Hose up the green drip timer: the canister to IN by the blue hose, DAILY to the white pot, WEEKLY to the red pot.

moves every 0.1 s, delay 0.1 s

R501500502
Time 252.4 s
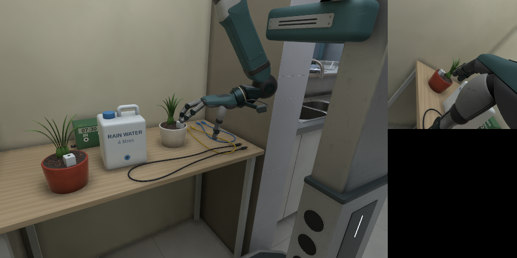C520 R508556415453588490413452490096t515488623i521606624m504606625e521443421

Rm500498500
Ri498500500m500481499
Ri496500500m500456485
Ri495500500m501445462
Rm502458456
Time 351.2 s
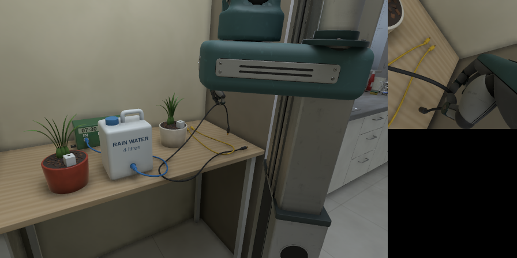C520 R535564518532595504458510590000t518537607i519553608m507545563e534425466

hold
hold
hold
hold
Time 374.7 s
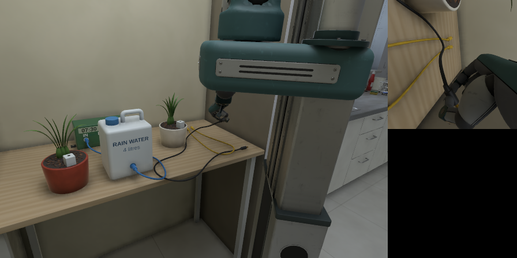C520 R537579509550578538432508573003t518531608i519554609m507545563e532445475

R454476479497485497500
R453478479496484497500
R453479480496484497500
R452481480497483497500
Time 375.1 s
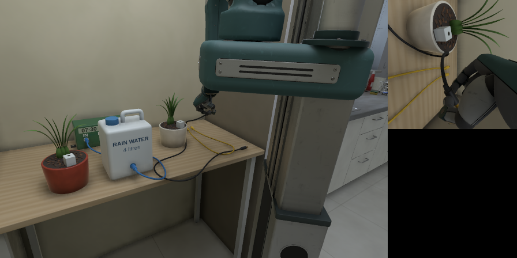C520 R518569500545578544418515556003t518531608i519554609m507545563e518433469

R450482480497482497500
R449485481497482496500
R448487483497482496500
R447490485497482496500
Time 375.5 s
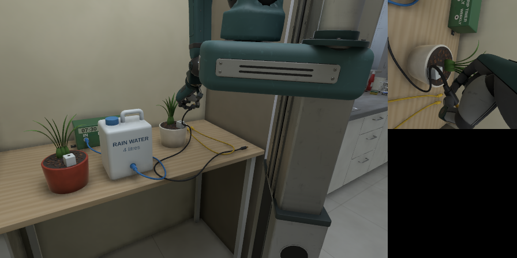C520 R498561491537577552408522533003t518531608i519554609m507545563e505424460

R446493488497482496500
R445495490498483496500
R444499493498483496500
R443502496497484495500t499512491i505479483
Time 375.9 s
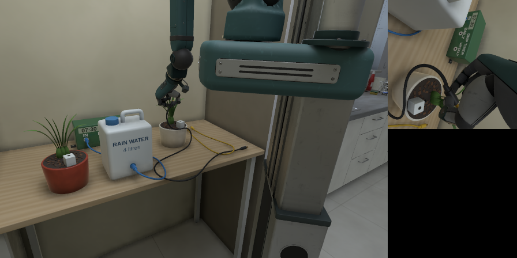C520 R477558486528577558405529508003t518531608i519554609m507545563e494419450

R443507500497486495500
R444510503497487495500
R445514504497488495500
R446516503498489495500
